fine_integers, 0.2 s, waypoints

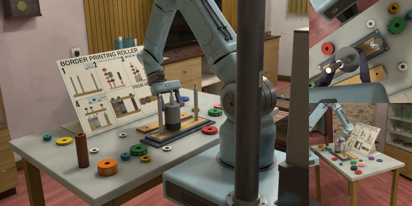R 413 -31 111, -54 19 -82, 34 94 0, 54. Base. Camera -436 779 489, 71 -64 -30, -68 -73 -5
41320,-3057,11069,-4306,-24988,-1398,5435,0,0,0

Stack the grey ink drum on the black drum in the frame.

41325,-3046,10946,-4324,-25002,-1389,5053,4,13,0
